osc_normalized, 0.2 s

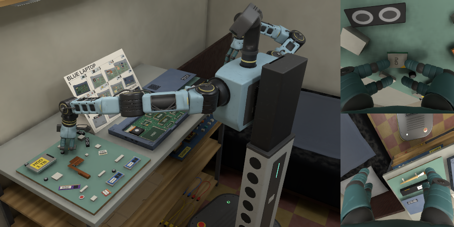R 300 -291 1043, 0 0 -100, 20 98 0, 112, tips 19 -66 131, 19 66 131, -19 66 131, -19 -66 131. L 532 612 830, 12 17 -98, -82 57 0, 23, tips 19 20 108, 19 -20 108, -19 -16 107, -19 15 107. Base. Camera -622 1084 1740, 61 -59 -53, -69 -72 0

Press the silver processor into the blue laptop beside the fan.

[0.000, 0.000, 0.000, 0.000, 0.000, 0.000, -1.00, 0.000, 0.000, 0.000, 0.000, 0.000, 0.000, 0.000, 0.000, 0.000, 0.000, 0.000, 0.000, -0.001, -0.001, 0.003, 0.000, 0.000, 0.000, 0.85, 0.000, -0.019, -0.010, 0.000, 0.026, -0.016, 0.000, 0.019, -0.014, 0.000, -0.017, -0.013, 0.000, 0.000, 0.000]
